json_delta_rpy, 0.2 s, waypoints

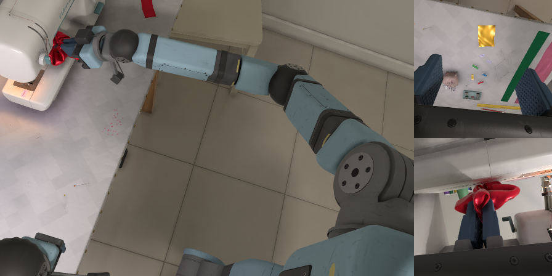R 703 -557 868, 85 -1 -53, 1 100 1, 5. L 510 -26 1050, 0 0 -100, 0 100 0, 94. Camera 363 -24 1775, -6 -41 -91, -95 -26 18

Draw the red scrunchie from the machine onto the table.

{"right": {"position": {"x": -0.1, "y": -0.4, "z": -0.4}, "rotation": {"roll": -0.1, "pitch": 0.7, "yaw": 0.3}, "grip": 0.00}, "left": {"position": {"x": 0.2, "y": -0.2, "z": -0.2}}}
